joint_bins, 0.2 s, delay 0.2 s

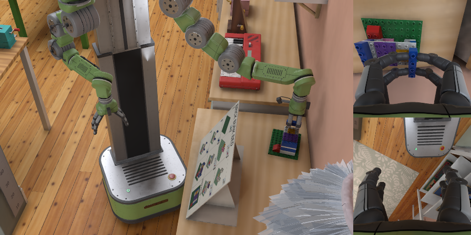R joints -22 -64 27 129 36 -112 -32, 160 -165 774, 0 0 -100, 0 100 0, 126, tips 18 -74 147, 18 74 147, -18 74 147, -18 -74 147. L joints 44 40 7 48 141 116 60, 488 585 800, 0 0 -100, -79 61 0, 10, tips 18 14 130, 18 -12 130, -18 -13 129, -18 14 130. Torso joints 696. Base. Camera 1577 -359 2109, -69 25 -68, 36 93 -2

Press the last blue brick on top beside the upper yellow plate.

128 128 128 128 128 128 128 255 128 128 128 128 128 128 128 128 128 128 128 128 129 130 125 125 131 124 131 0 128 128 128 128 128 128 128 128 128 128 128 128 128 128 128 128
